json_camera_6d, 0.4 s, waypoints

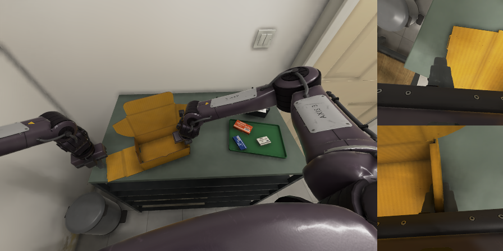R -29 65 765, -15 26 95, 93 -29 22, 9. L -384 175 662, 0 61 79, 89 -36 28, 0. Base. Head -16 52. Camera 666, 0 -61 -79
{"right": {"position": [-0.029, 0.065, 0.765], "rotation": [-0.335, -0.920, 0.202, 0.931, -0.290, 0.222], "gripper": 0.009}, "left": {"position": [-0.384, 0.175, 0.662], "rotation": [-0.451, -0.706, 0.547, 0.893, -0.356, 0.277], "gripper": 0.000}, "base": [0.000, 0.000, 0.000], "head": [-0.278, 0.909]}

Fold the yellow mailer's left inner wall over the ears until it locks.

{"right": {"position": [-0.028, 0.070, 0.772], "rotation": [-0.327, -0.930, 0.166, 0.931, -0.288, 0.223], "gripper": 0.000}, "left": {"position": [-0.390, 0.192, 0.682], "rotation": [-0.371, -0.733, 0.570, 0.929, -0.293, 0.228], "gripper": 0.000}, "base": [0.000, 0.000, 0.000], "head": [-0.277, 0.909]}
